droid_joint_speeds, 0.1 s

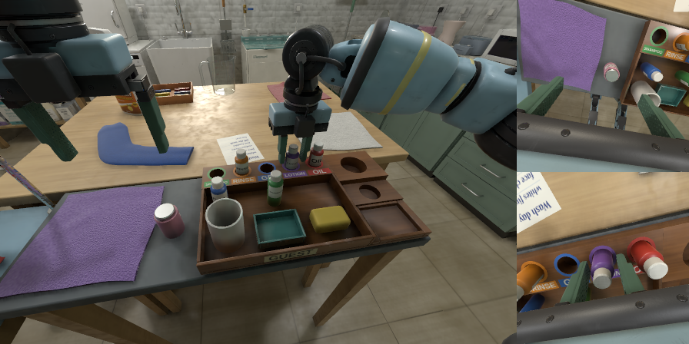R joints 136 29 -89 85 -80 97 -124, 575 -145 64, 0 1 -100, 1 -100 -1, 40. L joints 156 33 -91 97 118 -102 67, 477 145 189, 0 0 -100, 0 -100 0, 110. Torso joints 280. Base. Head -9 42. Camera 234 -13 338, 73 -11 -67, -15 -99 0

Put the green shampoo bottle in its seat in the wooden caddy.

[0.08, -0.02, 0.05, -0.06, 0.06, 0.10, -0.03, 0.64, -0.06, 0.13, 0.07, 0.06, -0.05, -0.07, -0.44, 0.06, 0.000, 0.000, 0.000, 0.00, 0.00, 0.00]
